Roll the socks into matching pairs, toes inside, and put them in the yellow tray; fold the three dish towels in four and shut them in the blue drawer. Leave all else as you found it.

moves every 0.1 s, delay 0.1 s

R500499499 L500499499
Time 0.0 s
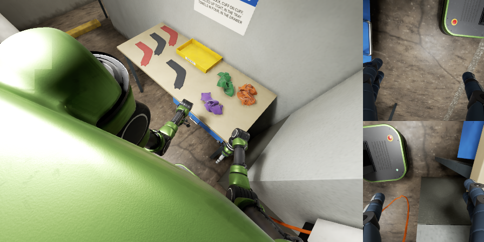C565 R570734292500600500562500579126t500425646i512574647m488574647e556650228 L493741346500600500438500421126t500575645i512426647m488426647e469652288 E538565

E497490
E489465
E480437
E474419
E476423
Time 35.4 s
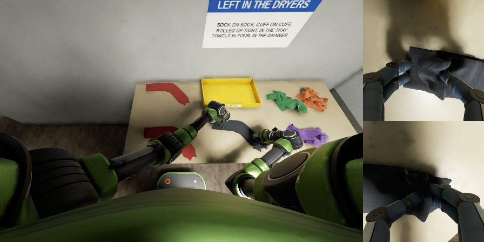C563 R626708319508600502567496426006t500490640i512512643m488514643e562654255 L562708355495600508600505504046t500535646i512471647m488471647e486635290 E500563

R501499497t500495503i500502502m500502502 Lt500495500
R500499498
Rt500498501i500501501m500501501
Rt500498501i500501501
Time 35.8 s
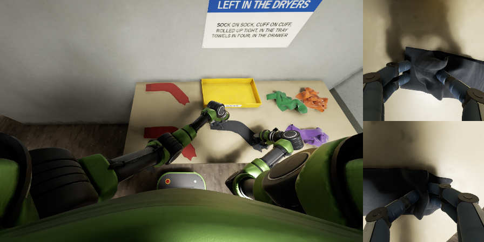C563 R626708318508600502567496426014t500484644i512514645m488516645e562654255 L561708355495600508600505505041t500530646i512471647m488471647e485635290 E500563

Ri500501501m500501501 L499500499
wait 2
R499496499 L499496499t500499499
R499492499 L499492499
R499486499m500501500 L499486499
R499481499 L499480499
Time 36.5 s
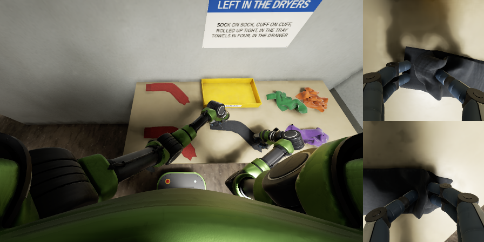C563 R626707318508600502567496426017t500482645i512515646m488517646e562654255 L561707354494600508600505505040t500529645i512471647m488471647e485635290 E500563

R500477499t500491500i500510500m500508500 L499477499t500501501
R500476499t500488500i500514500m500511500 L499476499t500502501
R499476499 L498478499501500499500
R497478500501499500500 L496479499502500499500
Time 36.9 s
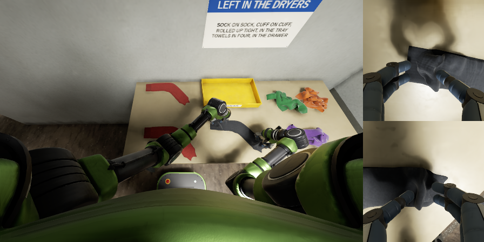C563 R626701318508600502567496426034t500474645i512524646m488525646e563654255 L561700354494599508600505504041t500530646i512471647m488471647e484636289 E500563

R494479501 L493481499503500499500
R491479502501498500500 L489482499503501499500
R487480503501498499500 L484482500504501499500
R483480504502498499500 L478483500504501500500
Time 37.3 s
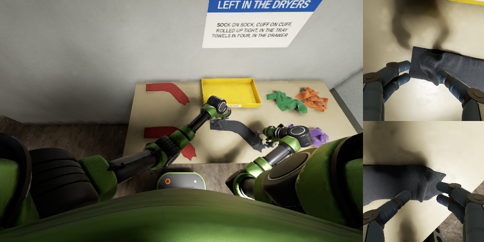C563 R625694318508600503568497427042t500470645i512529646m488529646e563654255 L559695354496599511600504504042t500530646i512471647m488471647e482638287 E500563

R478481505502498500500 L473483501504501500500
R475481506502498500500 L469484501504501500500
R471481507501498500500 L464484502504501499500
R467482509501497500500 L459485503504501499500
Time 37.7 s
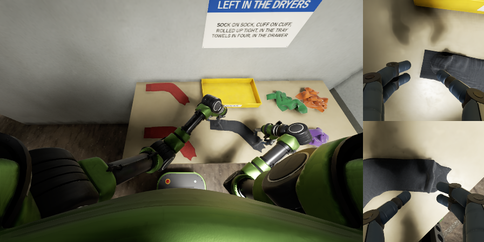C563 R619689320509599505570498428042t500470645i512529646m488529646e560654254 L551690355496599516600503503042t500530646i512471647m488471647e477642284 E500563

R463483510502497500500 L454486503504501499500
R460483511 L450487503504501499500
R456483513502498500500 L445487503504501500500
R453484513502498500500 L441488504504501500500
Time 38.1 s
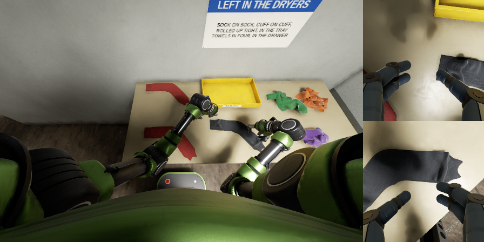C563 R608683324509599507572498430042t500470645i512529646m488529646e557655251 L537685357498598520600502502042t500530646i512471647m488471647e469646280 E500563

R450485515502498500500 L437489504504501500500
R447486515502498500500 L434490505504501500500
R443487516502498500500 L430492505504500499500
R441488517502498500500 L427493506504500499500
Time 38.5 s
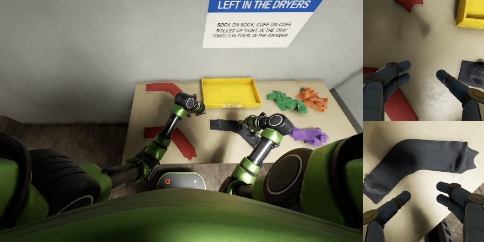C563 R593679329509599509573499432042t500470645i512529646m488529646e553655248 L519682359499597524600501501042t500530646i512471647m488471647e460650274 E500563

R441489516502498500500 L426494505504500499500
R443490516502498500500 L429495505504501500500
R450492514 L438497504
R459494511501498500500 L450498503502501501500
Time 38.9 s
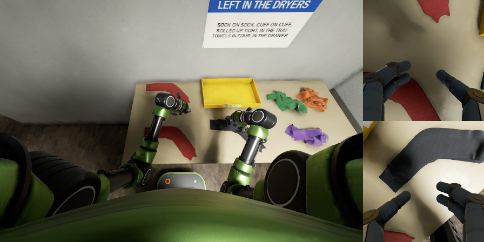C563 R575676335510599510574500433042t500470645i512529646m488529646e553655244 L497680361500596528600499501042t500530646i512471647m488471647e452653268 E500563

R474496507 L468499502502500500500
R486498503 L483499501
hold
hold
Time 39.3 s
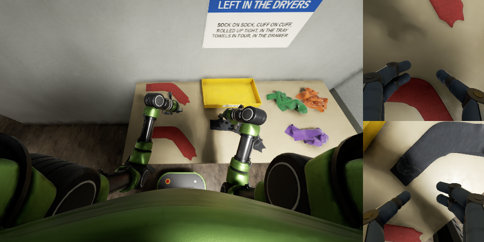C564 R566676334510599511576500435042t500470645i512529646m488529646e553655240 L485681358500595530600499501042t500530646i512471647m488471647e448654261 E500563

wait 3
L499500499
hold
hold
R499500501 L497500503501502502500
R497500503 L494500508504504504500
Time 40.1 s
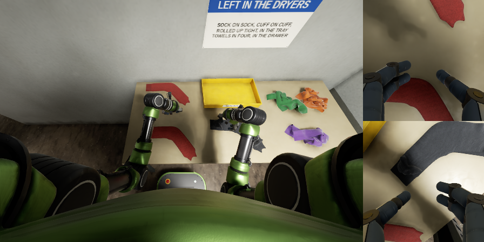C563 R567675337510599511575500434042t500470645i512529646m488529646e553655243 L486680362500595530600500500042t500530646i512471647m488471647e448653265 E500563

R495501506 L490500516507507508500
R493502507500500501500 L487501521509509510500
R492503509 L485501525511511512500
R491504510 L484501527512512513500
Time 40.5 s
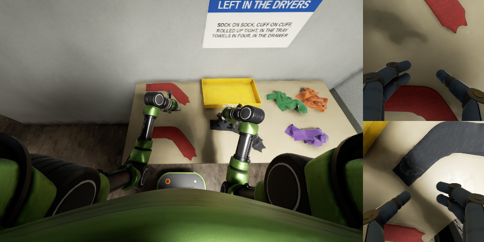C563 R565675339509599511575500434042t500470645i512529646m488529646e554655245 L483681367495593537599508493042t500530646i512471647m488471647e449653267 E500563

R490504511499500501500 L483500528512513514500
R490503511 L484499528512514515500
R489503510 L484498528511514515500
R489503510 L485498527511515515500
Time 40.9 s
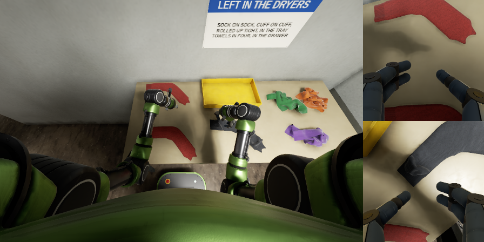C563 R562677343508599510575500434042t500470645i512529646m488529646e555655247 L478681376488586549595524482042t500530646i512471647m488471647e449652270 E500563

R489503510 L486497526510515515500
R489503510500500501500 L487497525510515515500
R489503510 L487496524509515515500
R489504510499500501500 L487497523509516516500
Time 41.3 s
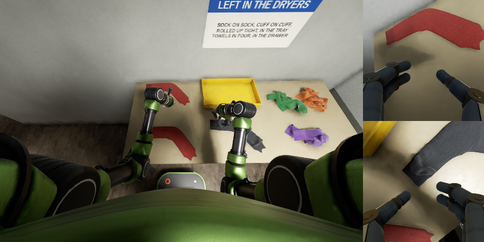C563 R559678346508599510575500434042t500470645i512529646m488529646e555655250 L474680385484578561586541470042t500530646i512471647m488471647e450651274 E500563

R488504510 L488496523508516516500
R488503510 L489497522507516516500
R488503510 L490496521506516515500
R488503510 L491496520506517515500
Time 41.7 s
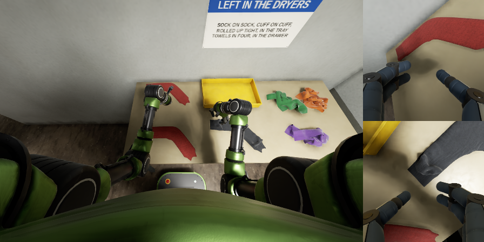C563 R556679349507599509575500434042t500470645i512529646m488529646e555655252 L470679392483570570572557461042t500530646i512471647m488471647e450650277 E500563

R487502509499499501500 L491496519506517515500
R487502509 L492497518505517516500
R487502509 L493497518504517516500
R487503509 L493497517504517516500
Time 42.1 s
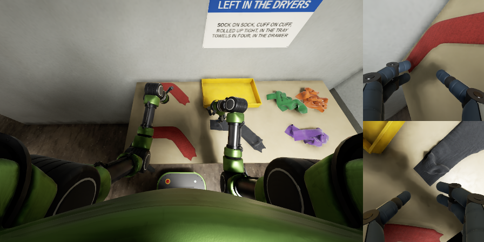C563 R552680353507599508576500435042t500470645i512529646m488529646e556655255 L467678399485562577554570453042t500530646i512471647m488471647e450649281 E500563

R486503509 L494498516503518515500
R486502509500500501500 L494499515503518515500
R486502509 L494499514502518515500
R486502508 L494499513501518515500
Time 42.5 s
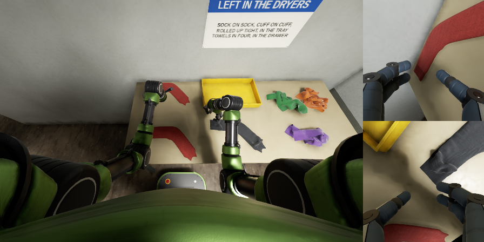C563 R548681356506600508576500435042t500470645i512529646m488529646e555654258 L466677404491558581532579448042t500530646i512471647m488471647e451648284 E500563

R486502508 L494500512500517515500
R485502508499500500500 L495500512500517515500
R485502508 L495501511499518515500
R485502508 L495501509499518515500
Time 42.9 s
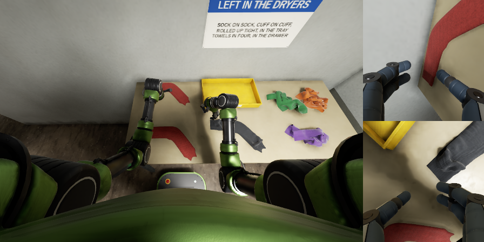C564 R542683355506600507577500436042t500470645i512529646m488529646e554655257 L462678404496556583509582444042t500530646i512471647m488471647e450647283 E500563

R485502508500499501500 L495502508498518515500
R485502508500499501500 L495502507498518515500
R485501507 L495503506497518515500
R484501507 L494503506497518515500
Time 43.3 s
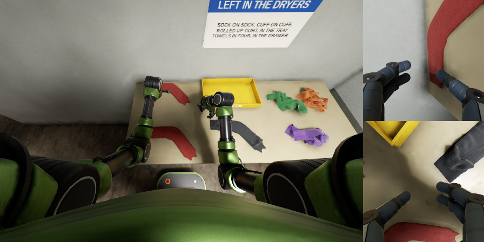C562 R536681359505600506577500436042t500470645i512529646m488529646e552652262 L460677409504558581484581443042t500530646i512471647m488471647e448643289 E500563

R484501506 L493504505496518515500
R484501507500500501500 L493504504495518515500
R484501507 L493505503494518514500
R484502506 L493504502494518514500
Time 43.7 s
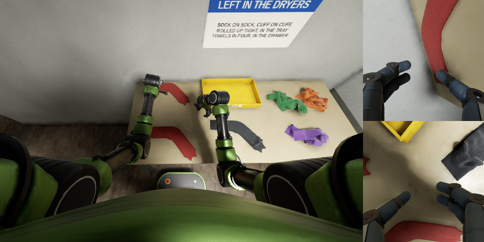C562 R531682362505600506577500436042t500470645i512529646m488529646e551651264 L458678411510562577461574445042t500530646i512471647m488471647e448642292 E500563

R484501506499499500500 L492505501493517514500
R483501505 L491505499493517514500
R483501506 L490505499493517514500
R483501506500500501500 L490505498492517513500
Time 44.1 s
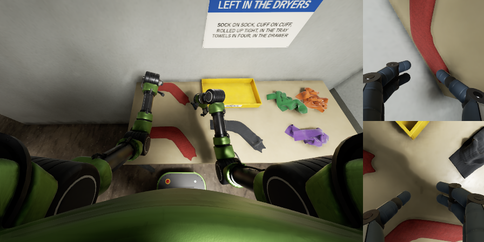C562 R526682364505600505577500436042t500470645i512529646m488529646e550651267 L456680412514570570441563450042t500530646i512471647m488471647e448640295 E500563

R483501505500500501500 L489505498491517513500
R483501505 L489505497491517513500
R483500505 L488504496490517513500
R483501505 L487505494490517513500
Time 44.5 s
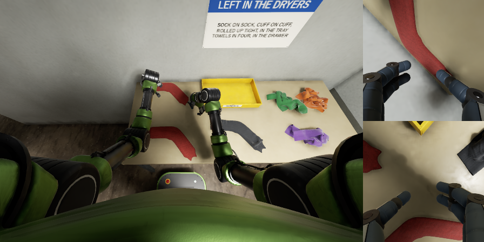C563 R521683366504600505577500437042t500470645i512529646m488529646e548650269 L453682411516578561424549457042t500530646i512471647m488471647e448638298 E500563

R483501504500499501500 L486504494489517513500
R482501504 L485503493489517513500
R482500504 L485502493488516512500
R482500504 L484503491488516512500
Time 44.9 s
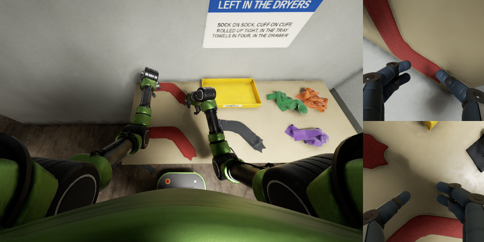C563 R515683367503600505578500437042t500470645i512529646m488529646e547649272 L448684409515586548411533468042t500530646i512471647m488471647e448636301 E500563

R482500503 L484501491487516512500
R482501503499499500500 L483501490487516512500
R482500503 L482500490487515512500
R482500503 L482499489486514511500
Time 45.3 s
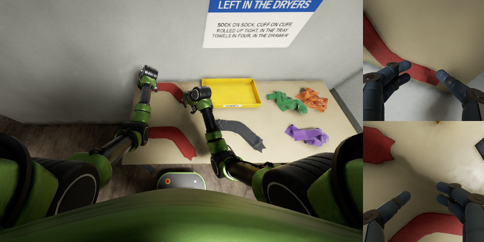C563 R509684369503600504578500438042t500470645i512529646m488529646e545648275 L442685406510594532403516482042t500530646i512471647m488471647e447633305 E500563

R482500502 L482498489486514510500
R484500501500500501500 L483497489487513510500
R486500501 L485498490489511508500
R489499500 L488497492491509507500
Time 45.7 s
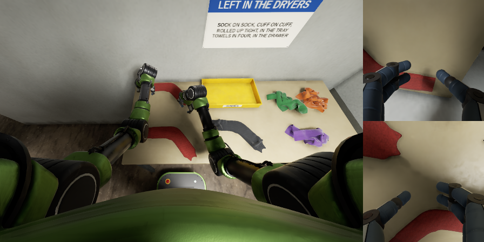C563 R504684370503600504578500438042t500470645i512529646m488529646e543648276 L437685403504598519400505493042t500530646i512471647m488471647e447632306 E500563

R493499500
L496498497
hold
hold
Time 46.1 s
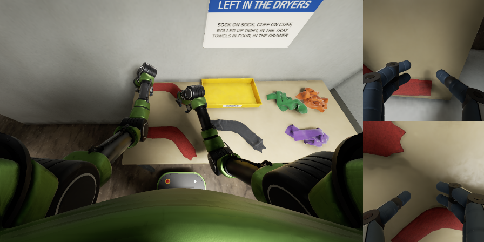C563 R502684370503600504578500438042t500470645i512529646m488529646e542647277 L435685401500599512400500499042t500530646i512471647m488471647e447631308 E500563

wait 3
R501500499
L501499498
hold
R501499499
hold
hold
B503500500
B511500500
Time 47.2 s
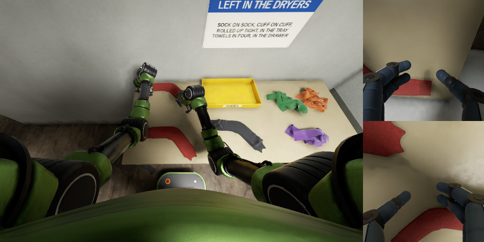C563 R502684370503600504578500438042t500470645i512529646m488529646e542647277 L435684401500599512400500499042t500530646i512471647m488471647e447631308 E500563

B523500500
B535500500
B543500500
B547500499
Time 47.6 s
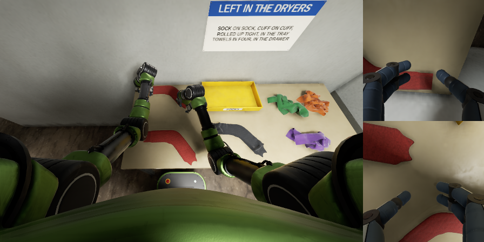C563 R503685372503600504579501438042t500470645i512529646m488529646e543649278 L436685403500599513400500499042t500530646i512471647m488471647e448632308 E500563

B546500499
B542500500
B534500500
B523500500
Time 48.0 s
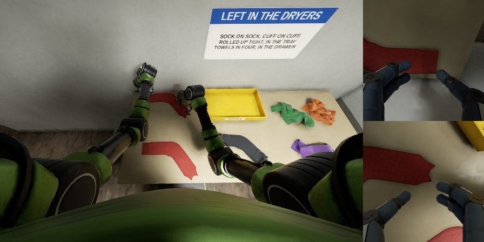C563 R502687371503600503577500437042t500470645i512529646m488529646e540650275 L435687403500599512400500501042t500530646i512471647m488471647e445633307 E500563

B510500500
hold
hold
hold
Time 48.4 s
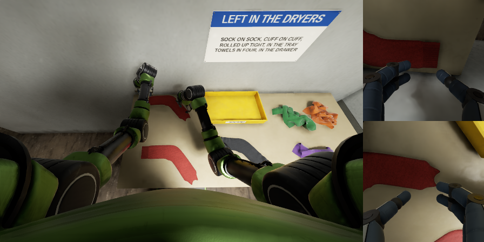C563 R504686367503600504579500438042t500470645i512529646m488529646e545650273 L437687397500599512400500499042t500530646i512471647m488471647e449634303 E500563

hold
hold
hold
hold
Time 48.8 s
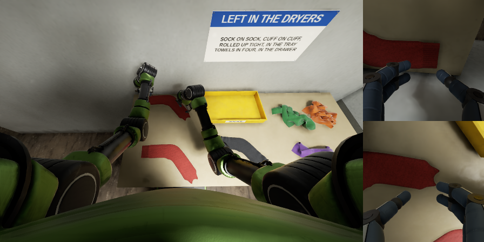C563 R504686369503600504579500438042t500470645i512529646m488529646e545650276 L437687400500599512400500499042t500530646i512471647m488471647e449633306 E500563

hold
hold
hold
hold
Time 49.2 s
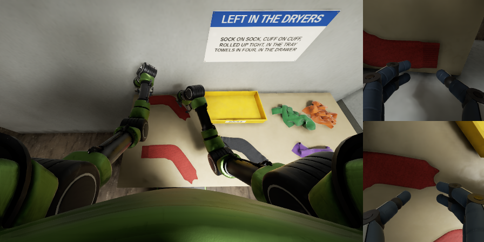C563 R504686368503600504579500438042t500470645i512529646m488529646e545650275 L437686399500599513400500499042t500530646i512471647m488471647e449633305 E500563

hold
R501506500t500504500i500496500m500495500 L500506500t500499500i500502500m500501500
R501513501 L499513500500500499500t500493498i500506498m500505499
R502523502499500499500i500496500 L497522501500500498500t500496500i500504500m500503500
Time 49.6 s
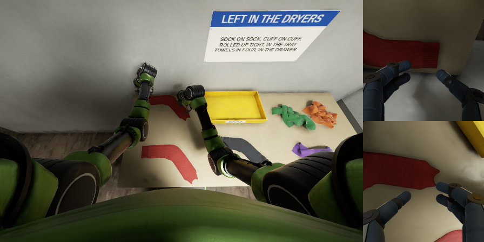C563 R504687368503600504579500438038t500472645i512528646m488527646e545650275 L437687399500599512400500499041t500530646i512472647m488471647e449633305 E500563

R502531504 L496528503t500494499i500505499m500505499
R502534505499500498500t500509498i500493498m500493498 L496532504500500497500t500487496i500511497m500511497
R502536505t500502500i500498500m500498500 L497533504500500497500t500498500i500502500m500502500
R501533504t500508498i500494499m500493499 L497531503500500496500t500503501i500498501m500499501
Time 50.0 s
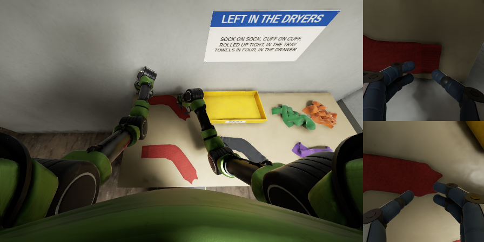C563 R505696370504600503579499438027t500478644i512523645m488522646e545649276 L436696400502599512400503499022t500519643i512481645m488479645e448632307 E500563

R501529503500500499500t500496501i500502501m500503501 L498528502
R501524502500500499500 L498523500500500497500
R501519500t500495502 L500518500
R501515500 L500514499
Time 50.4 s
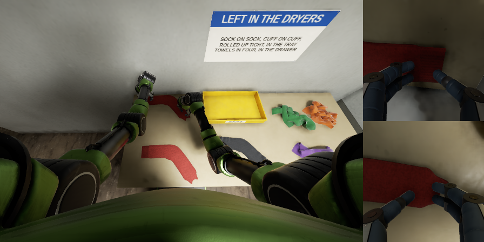C563 R505705371505600502579497438029t500476645i512523646m488522646e545649277 L435705401506599512400506499031t500525645i512477647m488476646e447629310 E500563

R500511499 L500511499
R500508499 L500507499
R500504499500500500500 L500504499
hold
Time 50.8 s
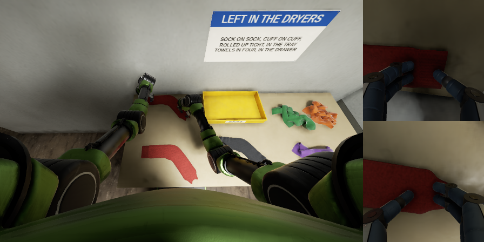C563 R505709371505600502579497438031t500475645i512523646m488523646e544649277 L435709401507599512400507499031t500525645i512477647m488476646e447627312 E500563

R501502499
L501501498
Rt500499500
Lt500501501
hold
Rt500503500i500497500m500496500 Lt500497501i500504500m500504500
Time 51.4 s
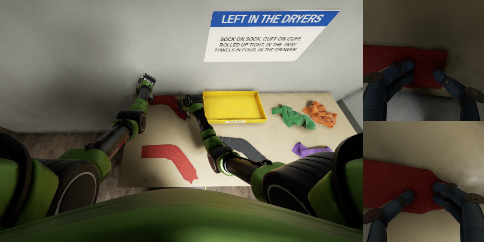C563 R505709372505600502579497438031t500476645i512523646m488523646e544649278 L435709402506599512400506499031t500525645i512476647m488476646e447627312 E500563

R500502499i500496500 Lt500495500i500505500m500505500
R499501500t500504500m500495500 L502502498t500495500i500505500
R498501500t500504500i500496500m500495500 L504502498t500495500i500505500m500505500
R498501500i500496500 L505501498t500495500i500505500m500505500
R498501501t500503500i500496500m500496500 L506501498t500496500i500505500
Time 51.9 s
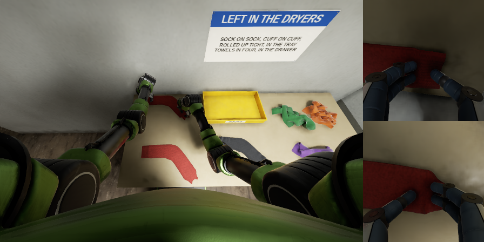C563 R505709372505600502579497438023t500479645i512520646m488519646e544649278 L435709402506599512400506499021t500519645i512481647m488481646e447627312 E500563

R498501501t500503500i500496500m500496500 L505501498t500496500i500505500m500505500
R497501501t500503501i500496500m500496500 L505501498t500496500i500505500m500505500
R497501501t500503501i500496500m500496500 L505501498t500496500i500505500m500505500
R497501501t500503501i500496500m500496500 L505501498t500496500i500505500m500505500
